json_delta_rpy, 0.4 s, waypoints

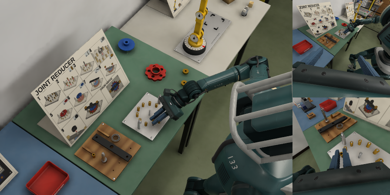R 404 -233 56, 62 51 -60, 64 -77 0, 10. L 368 266 321, 13 -85 -51, -99 -13 -3, 110. Base. Camera 303 569 1363, 10 -57 -82, -97 -24 4

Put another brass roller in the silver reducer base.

{"right": {"position": {"x": 0.6, "y": 0.6, "z": -2.9}, "grip": 0.00}, "base": {"forward": -0.1, "left": 0.1, "turn_left": 0.0}}
